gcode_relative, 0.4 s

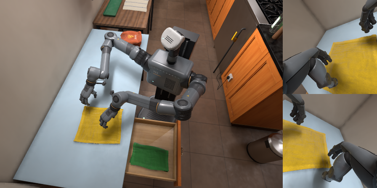R 474 -399 909, -1 0 -100, 99 -13 -1, 56, tips 17 10 124, 27 83 125, 6 83 125, -16 84 121. L 536 -197 911, 0 0 -100, -94 35 0, 56, tips 16 -10 123, 27 -83 124, 6 -83 124, -16 -83 121. Base. Camera 777 167 1841, -48 -25 -84, -50 87 2

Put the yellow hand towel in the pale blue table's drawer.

T1 G91 G1 X7.2 Y32.3 Z-12.7 A-0.1 B0.0 C-13.3 S56.2
T2 G91 G1 X49.4 Y-4.5 Z-11.4 A-0.2 B0.2 C-13.7 S56.6
